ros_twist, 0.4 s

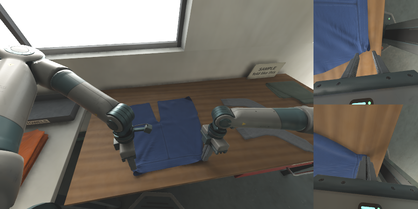R 357 -232 830, -25 4 -97, -95 -23 24, 2. L 306 115 894, -19 -4 -98, -93 -31 19, 45. Base. Head 2 46. Camera 135 2 1439, 69 2 -72, 4 -100 0

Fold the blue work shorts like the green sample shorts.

right_twist: {linear: {x: 0.000, y: 0.000, z: 0.000}, angular: {x: 0.00, y: 0.00, z: 0.00}}
right_gripper: {position: 0.000}
left_twist: {linear: {x: 0.152, y: -0.031, z: 0.055}, angular: {x: 0.09, y: -0.14, z: 0.58}}
left_gripper: {position: 0.045}
cmd_vel: {linear: {x: 0.000, y: 0.000}, angular: {z: 0.000}}
head: {pan: 0.00, tilt: 0.00}
